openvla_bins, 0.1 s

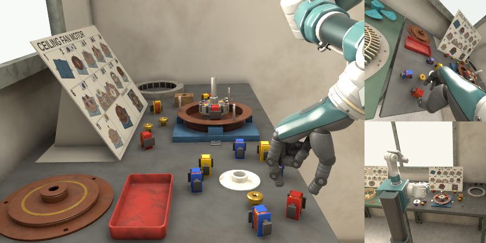R 176 94 520, 4 94 34, -87 -14 48, 21, tips 15 22 124, 15 72 126, 6 44 74, -10 40 66, -22 39 60. Base. Camera 332, -4 -94 -34

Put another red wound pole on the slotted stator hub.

128 132 129 128 128 128 45 128 130 128 128 126 128 128 128 128 128 128 128 128 128 128 128 128 128
